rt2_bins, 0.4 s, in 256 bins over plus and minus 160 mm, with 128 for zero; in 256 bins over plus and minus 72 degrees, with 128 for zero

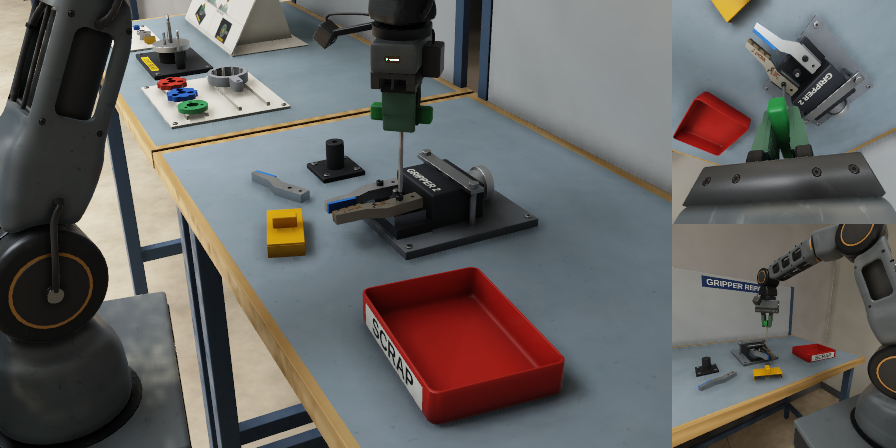R 489 160 167, 0 1 -100, 53 85 0, 15. Base. Camera 177 -724 509, 22 86 -46, 96 -26 -3

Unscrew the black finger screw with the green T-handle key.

0 126 128 128 128 128 37 255 128 128 128
